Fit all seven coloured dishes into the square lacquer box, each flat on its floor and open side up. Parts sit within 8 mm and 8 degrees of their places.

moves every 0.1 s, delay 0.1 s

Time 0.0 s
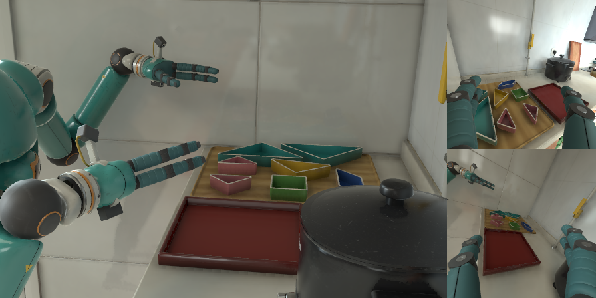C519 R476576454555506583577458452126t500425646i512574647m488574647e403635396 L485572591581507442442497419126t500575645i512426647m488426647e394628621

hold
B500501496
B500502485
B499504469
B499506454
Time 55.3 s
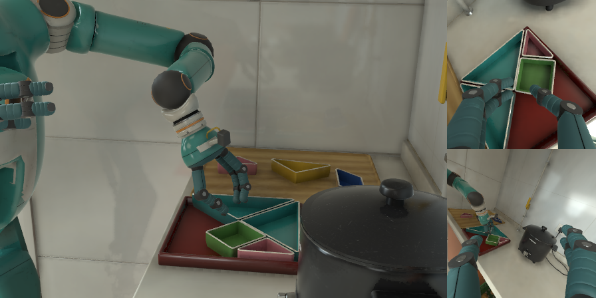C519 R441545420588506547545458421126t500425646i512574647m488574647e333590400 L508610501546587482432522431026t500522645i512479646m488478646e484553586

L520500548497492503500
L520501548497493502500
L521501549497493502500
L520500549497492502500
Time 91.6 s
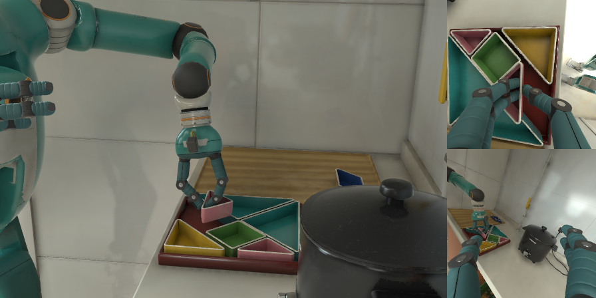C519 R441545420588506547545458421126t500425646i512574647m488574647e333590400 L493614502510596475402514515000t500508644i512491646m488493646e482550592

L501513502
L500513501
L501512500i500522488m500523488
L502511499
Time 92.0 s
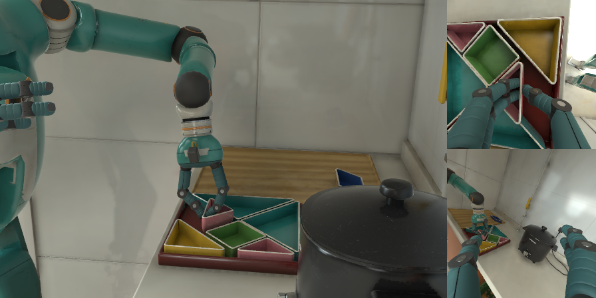C519 R441545420588507547545458421126t500425646i512574647m488574647e333590400 L494620503510596475402514515000t500508644i512491646m488493646e482553592

L503510499
L504508500
L503506500
L501505500
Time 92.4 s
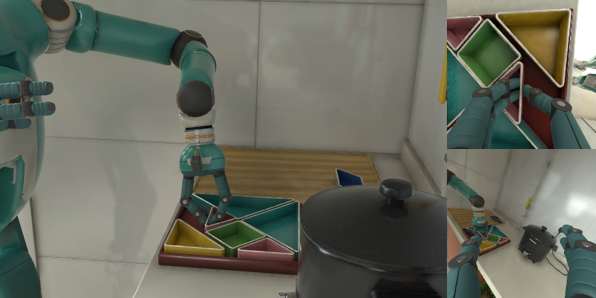C519 R441545420588507547545458421126t500425646i512574647m488574647e333590400 L495623503510596475402514515000t500508644i512492646m488493646e482555591

L500503500
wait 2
Lt500486493i500511495m500512495
Lt500501500i500501500m500501500
Lt500501500i500499500m500499500
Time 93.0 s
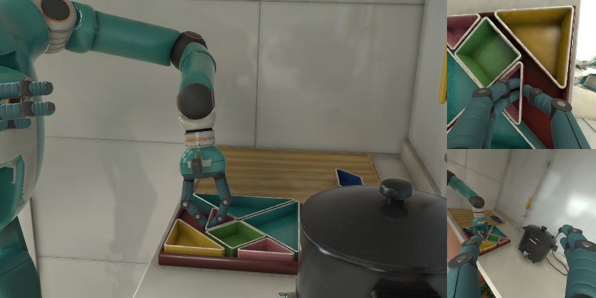C519 R441545420588507547545458421126t500425646i512574647m488574647e333590400 L495624503510596475402514515000t500508644i512491646m488493646e482555591

Lt500502500i500497500m500497500
Lt500502500i500497500m500497500
hold
hold
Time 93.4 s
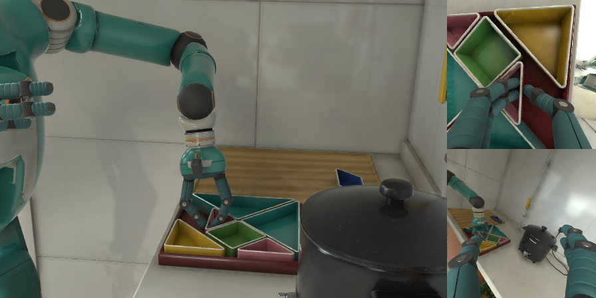C519 R441545420588506547545458421126t500425646i512574647m488574647e333590400 L495624503510596475402514515006t500512645i512488646m488489647e482555591

Lt500502500i500499500m500497500
Lt500502500i500499500
Lt500502500i500499500
L500493500
L500482500t500501500i500499500
L505472503501500500500
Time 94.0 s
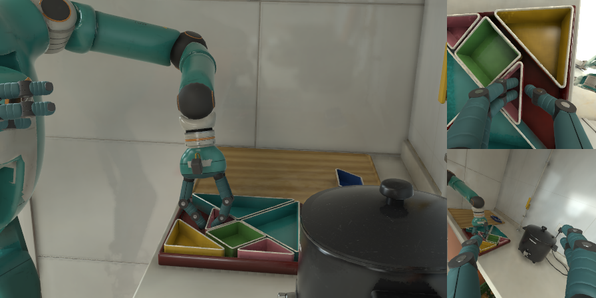C519 R441545420588507547545458421126t500425646i512574647m488574647e333590400 L495622503510596475402514515010t500514645i512487646m488486647e482553591

L513468509502500500500
L526473518502500499500
L537487527503499499500
L543498532504499498500
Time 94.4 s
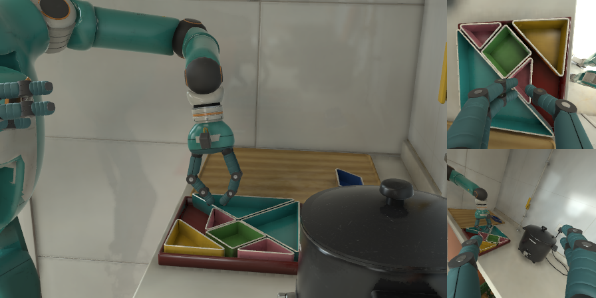C519 R441545420588506547545458421126t500425646i512574647m488574647e333590400 L503610508511597477402515515011t500515645i512486646m488486647e482545595

L545501533505499498500
L546501532505499498500
L546500532504499498500
L545501533504499498500
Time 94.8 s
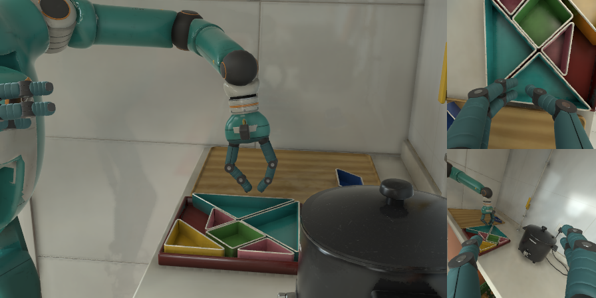C519 R441545420588507547545458421126t500425646i512574647m488574647e333590400 L523611521514598484402516515011t500515645i512486646m488486647e481543597

L545501533504499498500
L545501533505499498500
L545501533505499498500
L545501532504499498500
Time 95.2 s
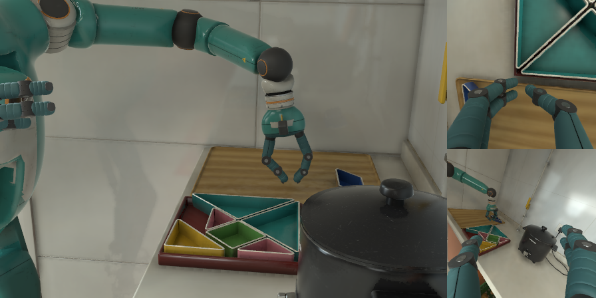C519 R441545420588507547545458421126t500425646i512574647m488574647e333590400 L542611535516598490403518514011t500515645i512486646m488486647e482543595

L545502532504499498500
L543505531504499497500
L538509527504499497500
L527509519503499498500
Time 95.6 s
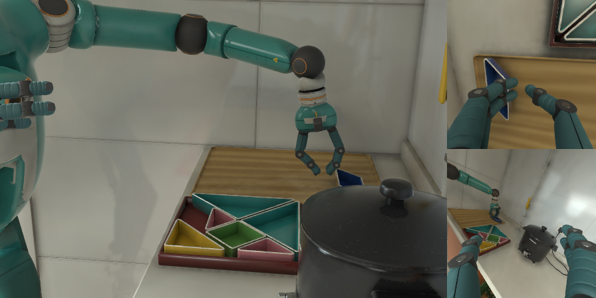C519 R441545420588507547545458421126t500425646i512574647m488574647e333590400 L561613548519598495403519514011t500515645i512486646m488486647e486546585

L515507511502500499500
L507504505
L502501501501500499500
hold
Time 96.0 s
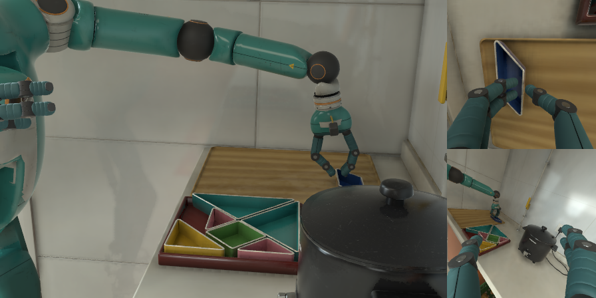C519 R441545420588507547545458421126t500425646i512574647m488574647e333590400 L567616552520598497403520515011t500515645i512486646m488486647e487547581

L500500500
hold
L500503500
L500506501
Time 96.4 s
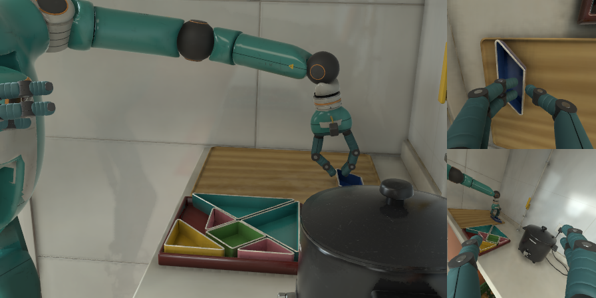C519 R441545420588507547545458421126t500425646i512574647m488574647e333590400 L567616552520598497403520515011t500515645i512486646m488486647e487547581

L500509501
L500510501500499500500
L500511501
L500510501
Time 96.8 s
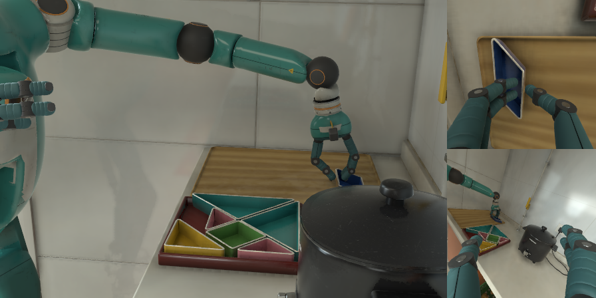C519 R441545420588507547545458421126t500425646i512574647m488574647e333590400 L567620553520598497403520514011t500515645i512486646m488486647e487549580

L500508500501500500500
hold
hold
hold
